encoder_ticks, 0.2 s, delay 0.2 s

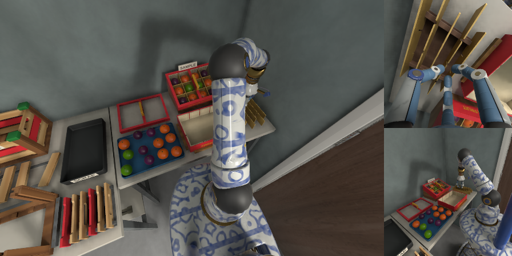R joints 4 41 -45 91 32 62 -153, 473 -284 79, -1 0 -100, -10 100 0, 17, tips 0 -17 147, 14 8 147, -14 8 147. Torso joints 480. Base. Head -16 56. Camera 8 132 672, 54 -15 -83, -27 -96 0
2094,2513,1536,3084,2407,2751,306,17,0,-17,147,14,8,147,-14,8,147,480,0,0,2048,1867,2686

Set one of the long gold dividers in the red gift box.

2111,2536,1566,3117,2428,2691,284,17,0,-16,147,14,8,147,-14,8,147,480,0,0,2048,1867,2686
